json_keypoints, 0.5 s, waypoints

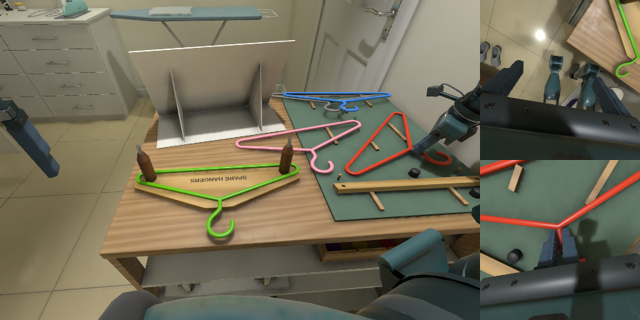R 331 -686 35, 25 9 -96, 36 -93 1, 9. L 380 165 238, 0 0 -100, 0 -100 0, 110. Base. Head -24 43. Camera 105 -34 431, 67 -30 -68, -41 -91 0
{"right": {"points": [301.6, -696.5, 150.9, 326.1, -672.2, 35.0, 336.6, -699.4, 35.2]}, "left": {"points": [380.2, 165.0, 358.4, 380.4, 99.9, 238.5, 380.2, 229.9, 238.4]}, "base": [0.0, 0.0, 0.000], "head": [-0.420, 0.752]}

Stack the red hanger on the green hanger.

{"right": {"points": [300.3, -691.7, 181.9, 328.0, -671.5, 66.5, 335.1, -690.2, 66.6]}, "left": {"points": [380.3, 164.8, 358.2, 380.5, 99.7, 238.2, 380.4, 229.7, 238.1]}, "base": [0.0, 0.1, 0.000], "head": [-0.418, 0.752]}
